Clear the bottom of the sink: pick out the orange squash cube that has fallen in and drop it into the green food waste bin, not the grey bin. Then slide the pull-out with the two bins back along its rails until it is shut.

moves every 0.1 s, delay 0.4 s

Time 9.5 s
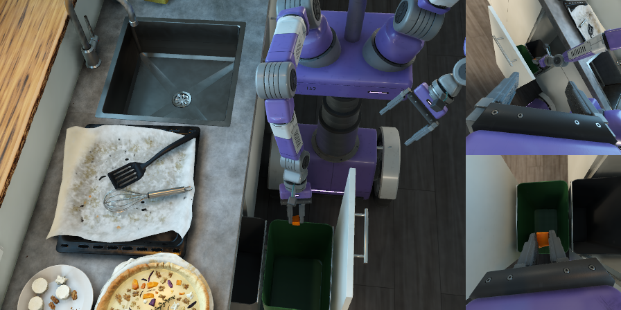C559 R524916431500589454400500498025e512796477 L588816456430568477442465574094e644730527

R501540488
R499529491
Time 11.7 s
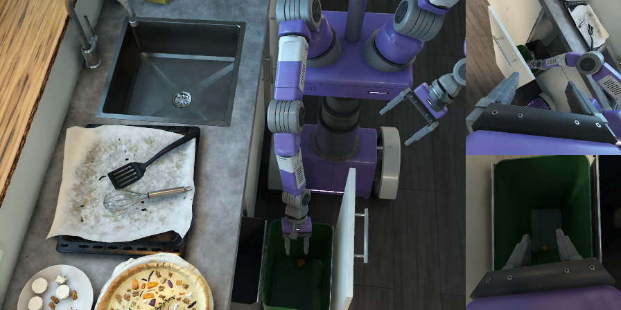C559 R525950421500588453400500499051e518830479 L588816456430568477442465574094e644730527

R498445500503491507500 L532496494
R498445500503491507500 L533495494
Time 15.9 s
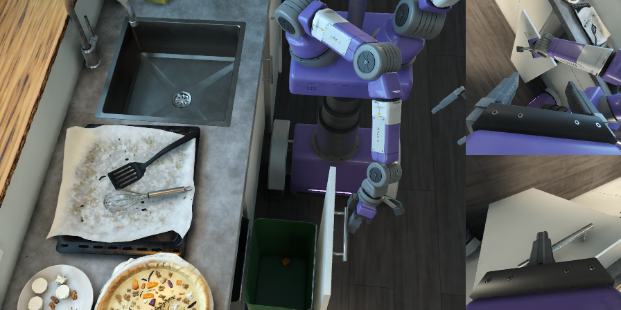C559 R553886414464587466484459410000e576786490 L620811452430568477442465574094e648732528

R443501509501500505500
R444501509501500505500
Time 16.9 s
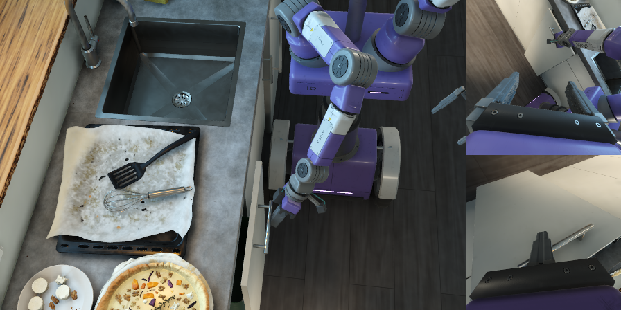C559 R500886421449581469491459409000e558785482 L620811452430568477442465574094e648732528

R492500502
hold
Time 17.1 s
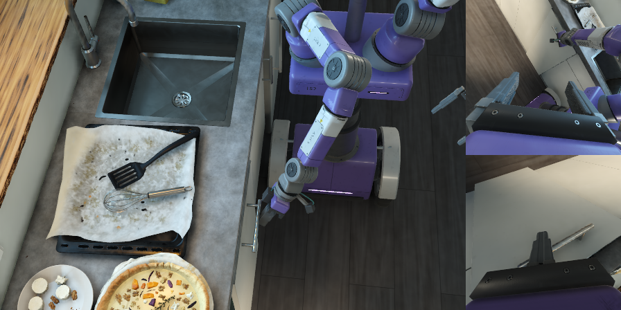C559 R494886422448580469492460409000e555785480 L620811452430568477442465574094e648732528

R500500500
hold
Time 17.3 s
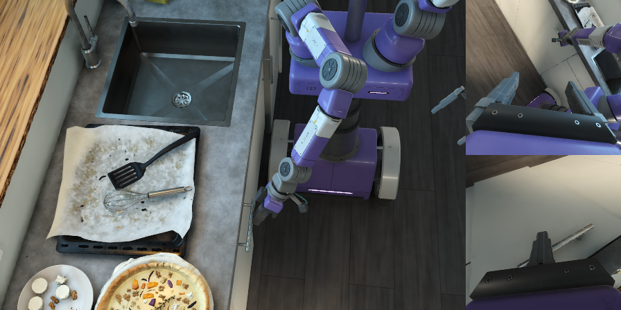C559 R489886422448580469492460409000e552785480 L620811452430568477442465574094e648732528

R502500499
R512498498
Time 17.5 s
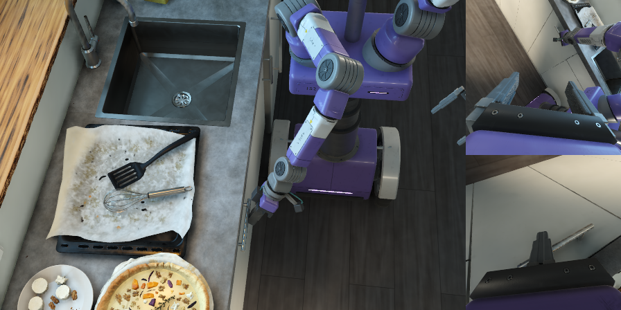C559 R488886423448580469492460409000e552785480 L620811452430568477442465574094e648732528

R524496497500500500540
R536491498500500500540
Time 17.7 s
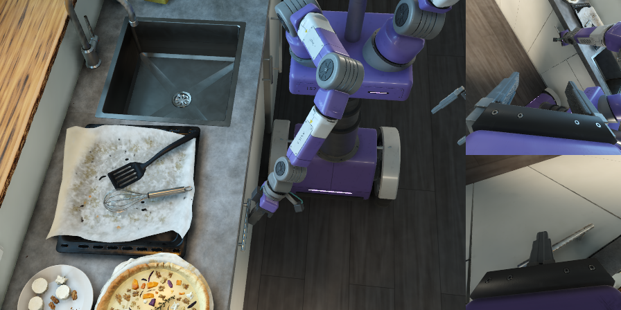C559 R488886423448580469492460409000e552785480 L620811452430568477442465574094e648732528

R543486500500500500540e530490513
R543482504500500500540e529485516
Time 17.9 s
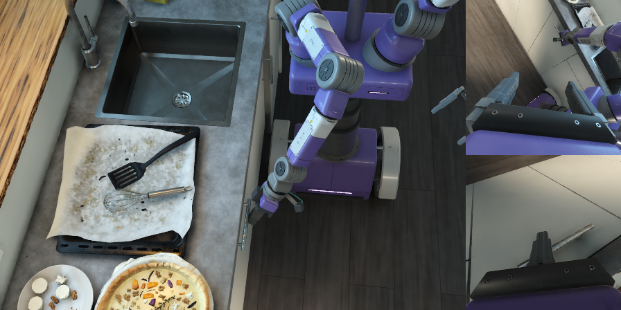C559 R490886422448580469492460409000e554785480 L620811452430568477442465574094e648732528

R537481508500500500540e525483517
R528484508500500500540e519486515
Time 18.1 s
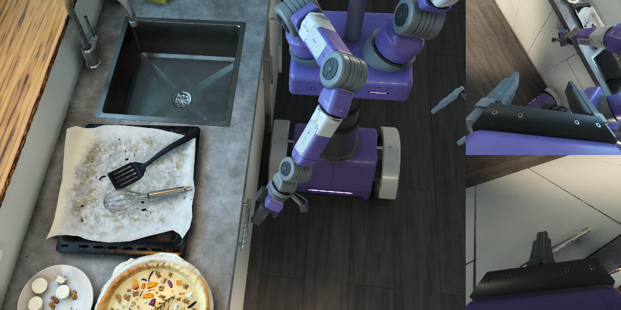C559 R495885422448580469492460409000e559784482 L620811452430568477442465574094e648732528

R519489506500500500540e513491511
R509494503500501500539e506495505
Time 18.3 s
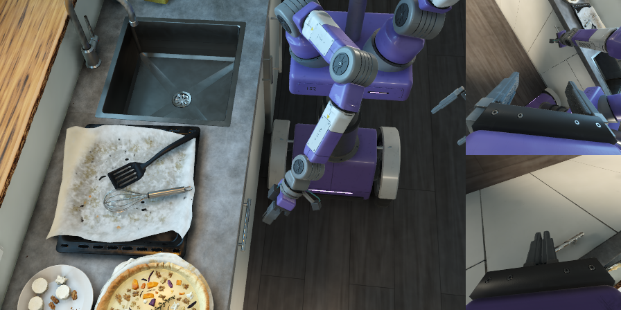C559 R505881423448580469492460409019e566780486 L620811452430568477442465574094e648732528

hold
hold
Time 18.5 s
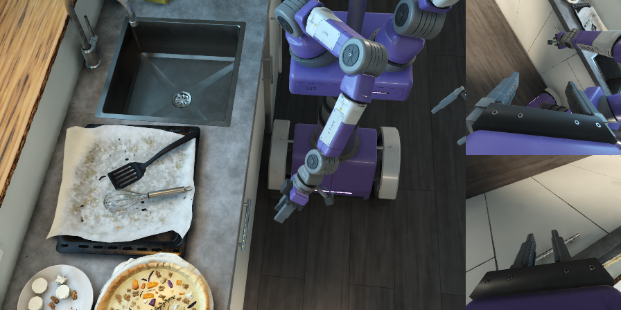C559 R513877425448580469492459409048e570777490 L620811452430568477442465574094e648732528

hold
hold
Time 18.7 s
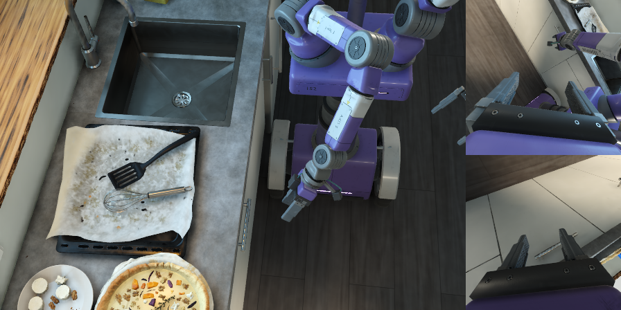C559 R516875426448580469492459409077e572775492 L620811452430568477442465574094e648732528

hold
hold
